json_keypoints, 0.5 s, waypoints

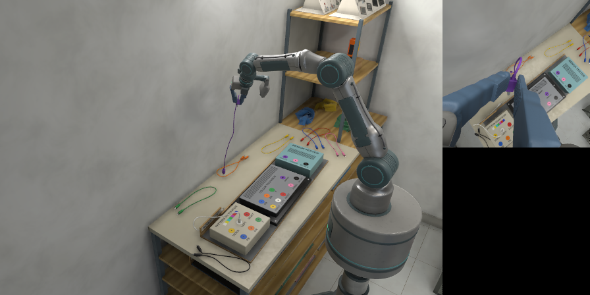R 658 -308 521, 27 -36 -89, -94 -31 -16, 13. Base. Camera 259 1272 1325, 25 -80 -55, -96 -29 -2
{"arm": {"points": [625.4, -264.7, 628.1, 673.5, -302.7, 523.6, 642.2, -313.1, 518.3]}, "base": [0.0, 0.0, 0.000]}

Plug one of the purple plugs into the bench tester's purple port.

{"arm": {"points": [577.6, -332.1, 722.3, 638.9, -384.5, 632.8, 621.8, -394.3, 629.1]}, "base": [-0.1, -0.2, 0.000]}
